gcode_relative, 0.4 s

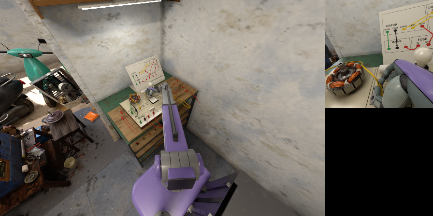R 713 -290 924, 13 73 -67, 99 -17 0, 0, tips 21 37 104, 19 56 102, 7 32 70, -8 29 64, -17 31 57. Base. Head -42 50. Camera 12 118 1673, 48 -43 -76, -67 -74 0

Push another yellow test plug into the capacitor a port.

G91 G1 X0.7 Y-0.4 Z5.3
M100 (thumb) 0.9 -16.1 12.6
M100 (index) -2.4 12.3 8.7
